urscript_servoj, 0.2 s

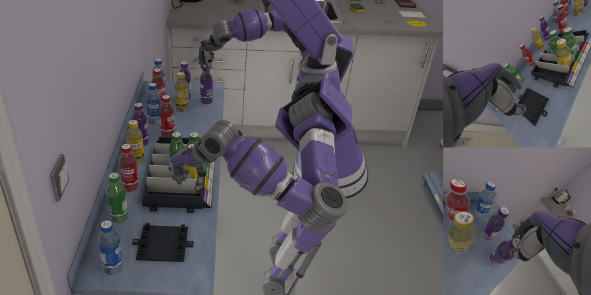R joints 112 72 -111 101 55 -75 84, 479 -442 173, 1 -1 -100, 67 -75 1, 24, tips 15 28 124, 23 67 126, 5 67 125, -10 40 59. L joints 142 112 -110 125 92 -78 -4, 302 400 244, 1 0 -100, -94 35 -1, 39, tips 15 -20 125, 24 -74 126, 6 -74 125, -10 -40 66. Torso joints 534. Base. Camera 0 1376 1082, 18 -80 -58, -97 -23 3
servoj([1.9630, 1.2557, -1.9295, 1.7651, 0.9538, -1.3163, 1.4695]) # right
rq_move(192) # right
set_thumb([0.015, 0.028, 0.124]) # right
set_index([0.023, 0.067, 0.126]) # right
set_middle([0.005, 0.067, 0.125]) # right
set_ring([-0.010, 0.040, 0.059]) # right
servoj([2.4771, 1.9611, -1.9262, 2.1840, 1.6031, -1.3629, -0.0782]) # left
rq_move(152) # left
set_thumb([0.015, -0.020, 0.125]) # left
set_index([0.024, -0.074, 0.126]) # left
set_middle([0.006, -0.074, 0.125]) # left
set_ring([-0.010, -0.040, 0.066]) # left
set_torso([0.534])
set_base([0.000, 0.000, 0.0000])

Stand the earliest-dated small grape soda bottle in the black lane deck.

servoj([1.9914, 1.2623, -1.9053, 1.8110, 0.9736, -1.3504, 1.4352]) # right
rq_move(231) # right
set_thumb([0.017, 0.049, 0.117]) # right
set_index([0.022, 0.056, 0.123]) # right
set_middle([0.005, 0.057, 0.122]) # right
set_ring([-0.010, 0.040, 0.058]) # right
servoj([2.4767, 1.9626, -1.9269, 2.1831, 1.6032, -1.3629, -0.0804]) # left
rq_move(150) # left
set_middle([0.006, -0.075, 0.125]) # left
